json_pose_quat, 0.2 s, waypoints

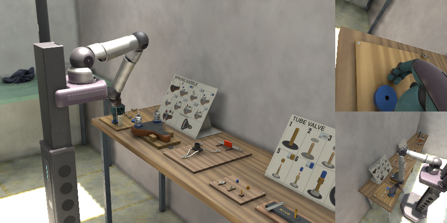R 373 317 15, 1 2 -100, 57 82 2, 64, tips 15 7 124, 24 87 126, 7 86 126, -10 40 66, -21 39 59. Base. Camera -670 -1841 867, 52 79 -32, 83 -55 -1
{"arm": {"position": [0.373, 0.317, 0.015], "rotation": [0.000, 0.297, 0.955, 0.010], "gripper": 0.064, "thumb": [0.015, 0.007, 0.124], "index": [0.024, 0.087, 0.126], "middle": [0.007, 0.086, 0.126], "ring": [-0.010, 0.040, 0.066], "little": [-0.021, 0.039, 0.059]}, "base": [0.000, 0.000, 0.000]}

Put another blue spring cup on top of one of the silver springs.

{"arm": {"position": [0.373, 0.316, 0.014], "rotation": [0.001, 0.297, 0.955, 0.010], "gripper": 0.055, "thumb": [0.015, 0.012, 0.124], "index": [0.024, 0.083, 0.126], "middle": [0.007, 0.081, 0.126], "ring": [-0.010, 0.041, 0.066]}}
